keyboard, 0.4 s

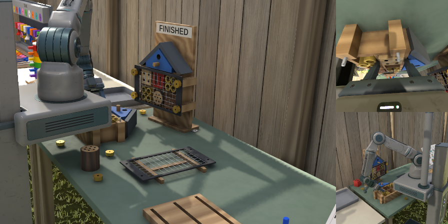R -277 513 1675, 37 72 -59, 85 0 53, 69. Base. Camera 597, 1 30 95, 100 -3 0

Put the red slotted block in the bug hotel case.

> r3 z5
